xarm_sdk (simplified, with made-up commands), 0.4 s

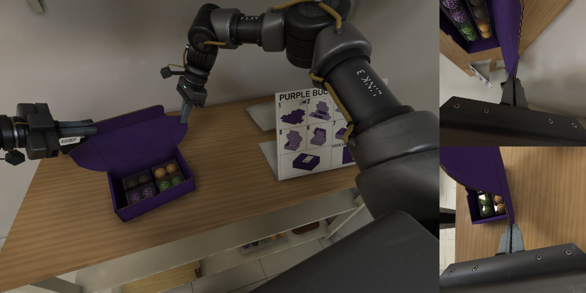R 641 -130 188, -3 40 -91, 100 9 1, 2. L 595 114 266, 34 -82 -46, 87 8 49, 2. Base. Head -24 46. Camera 124 -32 586, 64 -28 -72, -40 -91 0
right.set_servo_cartesian([641.1, -129.8, 187.8, 179.5, -23.8, 95.4])
right.set_gripper_position(14)
left.set_servo_cartesian([595.5, 113.7, 266.3, 133.6, 47.6, 57.5])
left.set_gripper_position(17)
base.move(0.0, 0.0, 0.0)
head.move(-23.9, 46.0)

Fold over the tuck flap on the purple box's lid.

right.set_servo_cartesian([641.0, -129.7, 187.4, 180.0, -23.9, 95.2])
right.set_gripper_position(0)
left.set_servo_cartesian([582.8, 111.9, 251.9, 111.9, 30.9, 43.7])
left.set_gripper_position(0)
head.move(-23.7, 46.0)
